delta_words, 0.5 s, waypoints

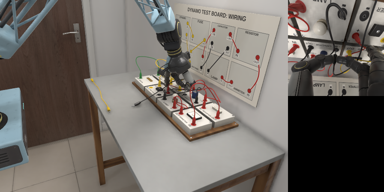R 186 418 913, 32 93 18, -49 0 87, 3, tips 0 -17 159, 30 94 177, 0 10 161, -30 95 176. Camera 503, 0 46 89, 100 0 0

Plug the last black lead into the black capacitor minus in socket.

R right 1 down 11 away 4 tipaway 1 tipright 2 close 3t500520487i500501499m500472480r500500500
